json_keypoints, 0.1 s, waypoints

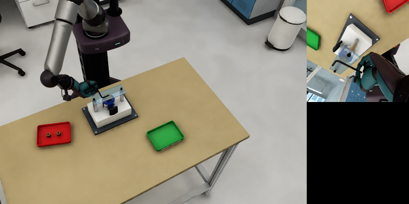R 453 -119 157, -4 99 -10, 0 -10 -99, 0, tips 17 38 105, 20 51 108, 7 43 64, -10 41 57, -21 40 52. Base. Camera 1347 -325 1255, -52 29 -80, 43 90 5
{"arm": {"points": [457.0, -238.7, 169.0, 452.7, -118.4, 166.5, 452.7, -120.5, 146.6], "thumb": [17.3, 37.7, 104.9], "index": [19.6, 51.2, 107.8], "middle": [6.6, 43.2, 63.7], "ring": [-9.7, 40.9, 56.9], "little": [-21.4, 40.1, 51.6]}, "base": [0.0, 0.0, 0.000]}

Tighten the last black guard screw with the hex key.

{"arm": {"points": [496.2, -233.1, 239.0, 459.5, -120.5, 217.2, 461.2, -125.5, 197.9], "thumb": [18.6, 48.0, 99.8], "index": [21.5, 39.5, 100.6], "middle": [6.6, 44.3, 63.0], "ring": [-10.6, 43.6, 55.3], "little": [-21.7, 41.9, 50.9]}, "base": [0.0, 0.2, 0.001]}
